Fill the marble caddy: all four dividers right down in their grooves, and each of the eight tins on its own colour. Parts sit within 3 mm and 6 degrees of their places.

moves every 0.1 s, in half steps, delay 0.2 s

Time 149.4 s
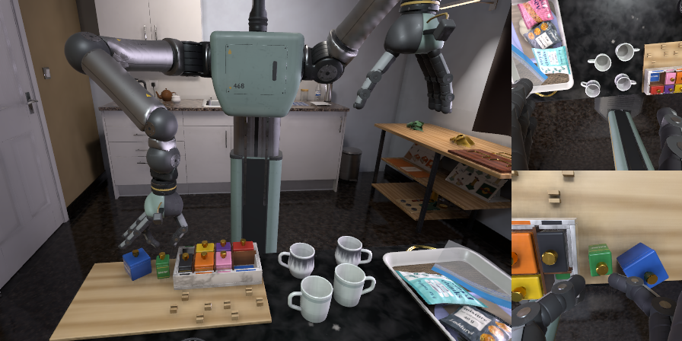C520 R443610416493600499402493479024t500478645i523598633m500520646r477601631e397496450 L570513390500600500400500506126t500576645i523426647m500426647r477426647e597437462

hold
hold
hold
R501504503
R501510503
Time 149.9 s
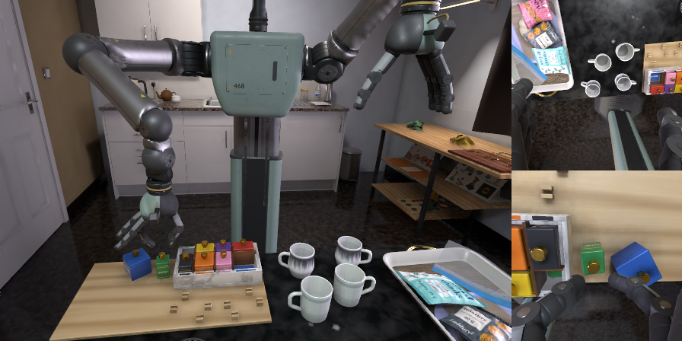C520 R442610416493600499403493479024t500478645i523598634m500520646r477602629e396495451 L570513390500600500400500506126t500576645i523426647m500426647r477426647e597436461

R501518503
R502524501500502500500t500501500i500505495m500499500
R502526501t500503499i500505496m500497499r500499501
R501526503t500506498i500503498m500491497r500496504
R500520504t500501500i500504496m500499500r500501500
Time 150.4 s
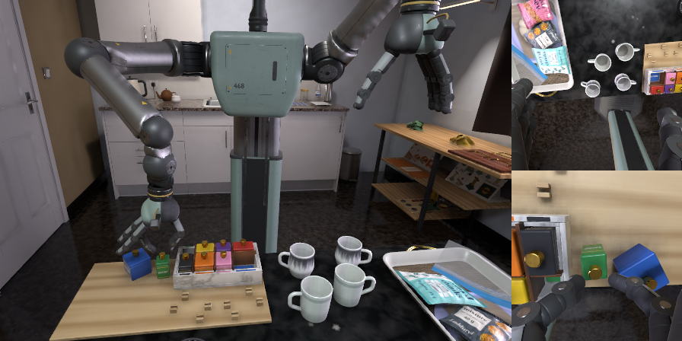C520 R443615416493600499402493479023t500479645i523598633m500519646r477602629e398499450 L570513390500600500400500506126t500576645i523426647m500426647r477426647e597436461

R499512502t500504499i500502498m500496499r500499501
R501506503t500498501i500503498m500504502r500501499
R501502503r500501498
hold
Rt500500501m500499501
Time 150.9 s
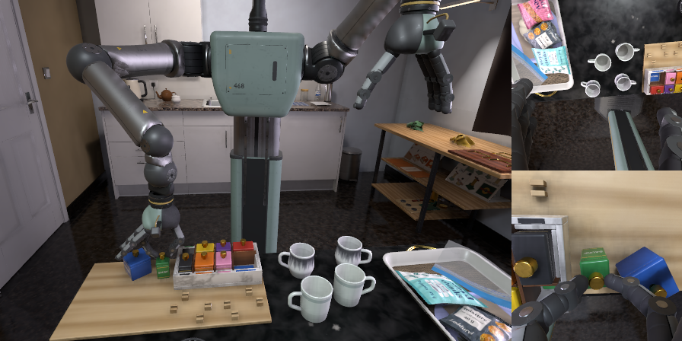C520 R443619416493600499402493479018t500481644i523603629m500517646r477600631e398501449 L570513390500600500400500506126t500576645i523426647m500426647r477426647e597436461

Rt500504500m500495500r500503497
hold
Rt500501499m500498499
Rt500504498i500500499m500493497r500503497
Rt500508497i500497502m500487495r500499500
R499496502t500512496i500494505m500483493r500497503
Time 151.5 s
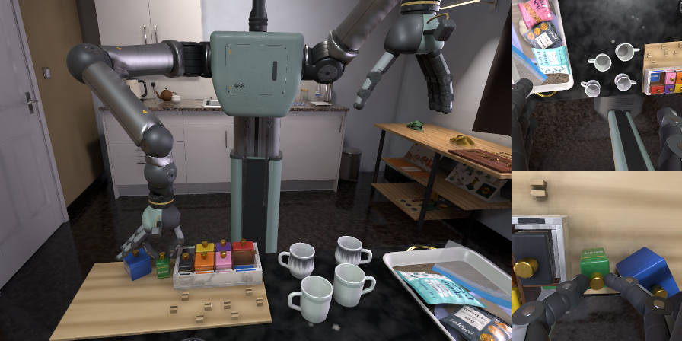C520 R443619416493600499402493479015t500483645i523601630m500515647r477599633e398501449 L570513390500600500400500506126t500576645i523426647m500426647r477426647e597436461

R501484503i500494505r500495504
R501470503i500495503r500496503
R501452503i500496503r500496503
R503438504r500496503
R517432511500502500500i500495503
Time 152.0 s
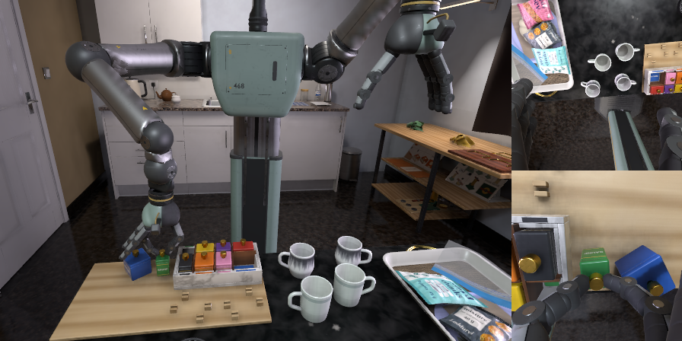C520 R443615417493600499402493479011t500484644i523591638m500513646r477593638e397498450 L570513390500600500400500506126t500576645i523426647m500426647r477426647e597436461

R531436519500506500500i500498501
R545452526500508500500
R551472532500510500500i500498501
R549496531499510502500i500496502
R542510527499508502500
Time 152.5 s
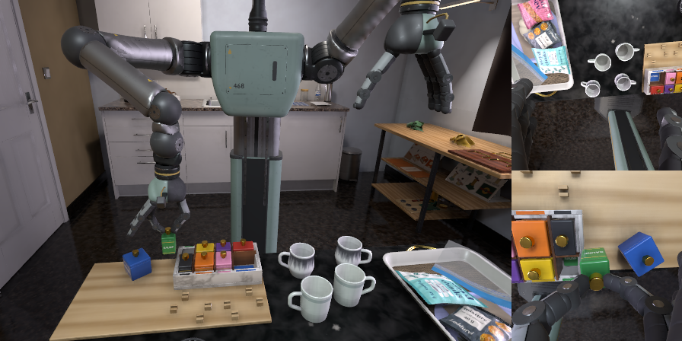C520 R450600421493600499402493484011t500484644i523588640m500513646r477589640e398491450 L570513390500600500400500506126t500576645i523426647m500426647r477426647e597436461

R529512518i500496502
R513506509i500496502
hold
Ri500496502
hold
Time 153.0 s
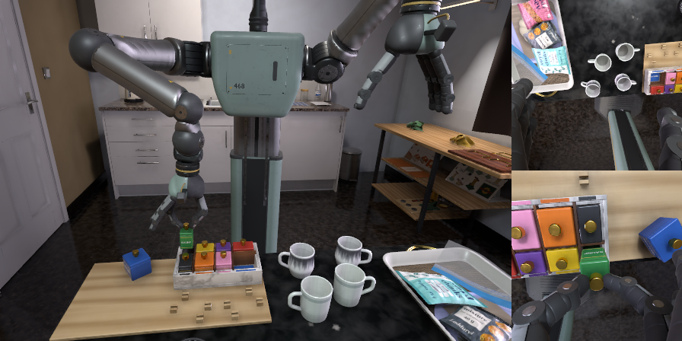C520 R458602426492600498401492489011t500484644i523582643m500513646r477589640e403493447 L570513390500600500400500506126t500576645i523426647m500426647r477426647e597436461

hold
R499500502498502499500
hold
R498502504501500498500
R498506504501500498500
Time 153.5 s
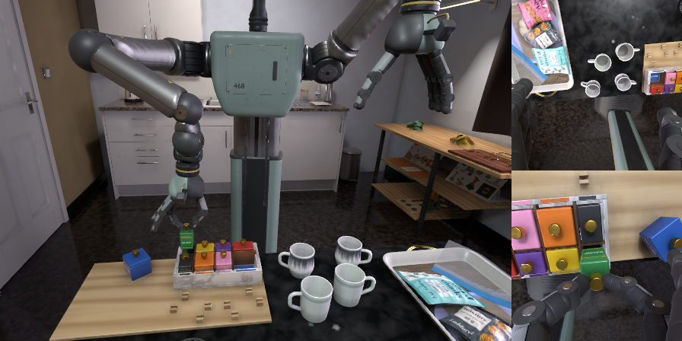C520 R458602426493600498401493490011t500484644i523579645m500513646r477589640e402493447 L570513390500600500400500506126t500576645i523426647m500426647r477426647e597436461

R497508505499502497500
R497508505499502497500
R496508503e500502500
R499508502e504500497
R502508501
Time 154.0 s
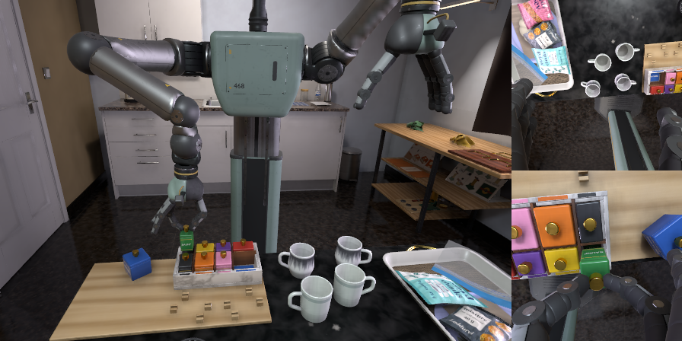C520 R457604426495600498401495490011t500484644i523579645m500513646r477589640e401495448 L570513390500600500400500506126t500576645i523426647m500426647r477426647e597436461

R502508501
R502508501
R503508499
R503508499
R502508501
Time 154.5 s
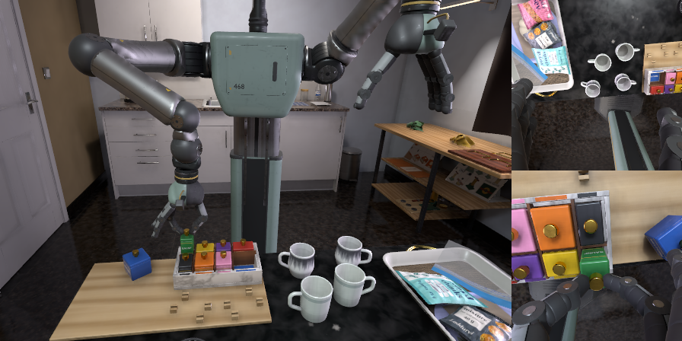C520 R458607426495600498401495490011t500484644i523579645m500513646r477589640e402496447 L570513390500600500400500506126t500576645i523426647m500426647r477426647e597437462

R499510502
R498510504
R498508504
R498508504
R499510502
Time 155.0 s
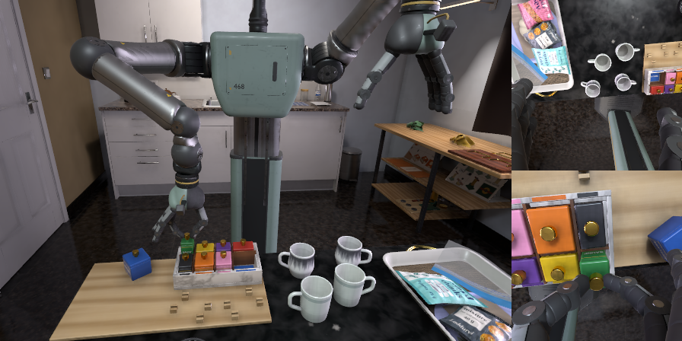C520 R458610426495600498401495490011t500484644i523579645m500513646r477589640e403498447 L570513390500600500400500506126t500576645i523426647m500426647r477426647e597437462

R501510503
R501510503
R499510502
R499508502
R501508503
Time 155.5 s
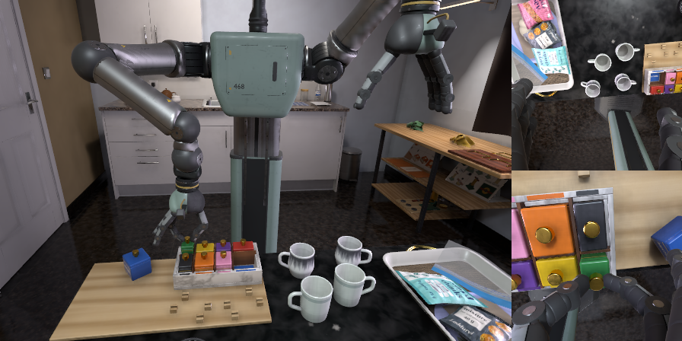C520 R458613426495600498401495490011t500484644i523579645m500513646r477589640e403500446 L570513390500600500400500506126t500576645i523426647m500426647r477426647e597437462

R501510503
R501510503
R499510502
R499510502
R499506502
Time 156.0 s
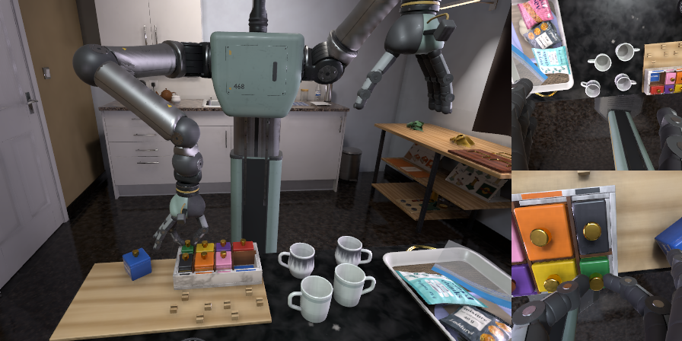C520 R458616426495600498401495490011t500484644i523579645m500513646r477589640e404502446 L570513390500600500400500506126t500576645i523426647m500426647r477426647e597437462

R499498502
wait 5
Ri500499500m500486495
Rt500505498m500493498
R501498503t500499500i500501500m500499500
Ri500501500m500500499
R499498502t500499500m500501500
R499496502t500499500
